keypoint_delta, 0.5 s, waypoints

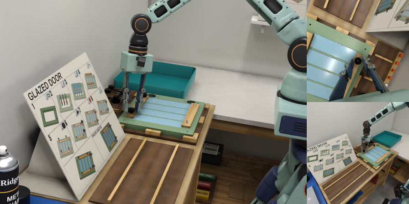R -16 628 1608, -3 99 -13, -90 -8 -44, 34. Base. Camera 1534, 3 35 93, 100 -9 0

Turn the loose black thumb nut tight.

R496498484473499556540506499 B500500500
